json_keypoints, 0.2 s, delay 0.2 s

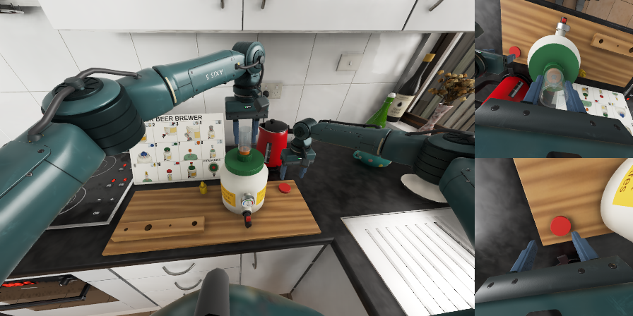R 554 -281 90, 1 0 -100, 1 100 0, 69. L 526 -79 290, 1 0 -100, 0 100 0, 41. Base. Camera 113 -9 535, 79 -9 -61, -11 -99 0
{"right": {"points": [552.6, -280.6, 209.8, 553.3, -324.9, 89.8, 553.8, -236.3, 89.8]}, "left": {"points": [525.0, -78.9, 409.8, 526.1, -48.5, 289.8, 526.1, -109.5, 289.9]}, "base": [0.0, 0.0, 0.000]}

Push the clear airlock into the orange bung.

{"right": {"points": [554.7, -280.7, 208.9, 555.1, -325.2, 89.0, 555.7, -236.6, 88.9]}, "left": {"points": [524.9, -80.1, 408.9, 526.0, -42.2, 289.2, 526.1, -116.2, 288.6]}, "base": [0.2, 0.0, 0.000]}
